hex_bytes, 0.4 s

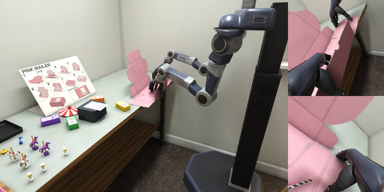R 129 526 1548, 7 100 -3, -92 7 39, 96, tips 15 -12 123, 21 106 124, 5 109 125, -12 107 122, -28 101 104. L 92 530 1246, -1 100 3, 38 3 -93, 96, tips 15 12 123, 21 -106 124, 4 -113 125, -12 -107 122, -28 -103 103. Base. Camera 1324, -1 41 91, 100 2 0

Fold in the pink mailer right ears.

7F26D38117F980A8EF0098008008008008008007F77E98008008008008008008007C98067EF8007ED90600080080080080080080080C84080A800800800800800800800800800
